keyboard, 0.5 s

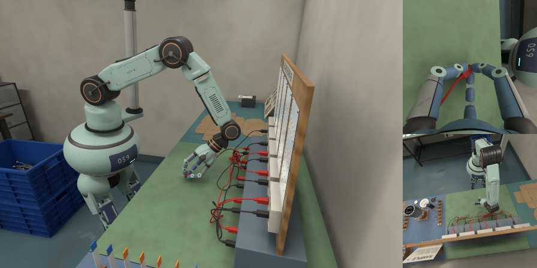R -59 525 789, -67 73 -12, -52 -35 78, 9, tips 0 -13 146, 9 5 145, -12 8 146. Base. Camera 556, 0 40 92, 100 1 0

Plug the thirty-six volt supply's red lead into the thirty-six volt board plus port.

> a7 f10 w1 q3 x9 thumb 0 -6 2 index 4 1 2 middle -8 8 6
